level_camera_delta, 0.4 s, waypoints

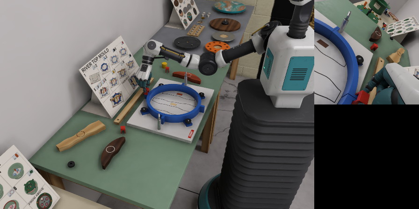R -67 886 1273, 0 100 -2, -40 -2 -92, 9, tips 15 29 124, 15 60 126, 7 45 63, -10 43 56, -22 42 51. Base. Camera 970, 0 61 79, 100 1 0

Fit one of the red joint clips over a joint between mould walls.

R501511500500500500491t502519494i503480493m500500500r500500500l500500500 B500500500
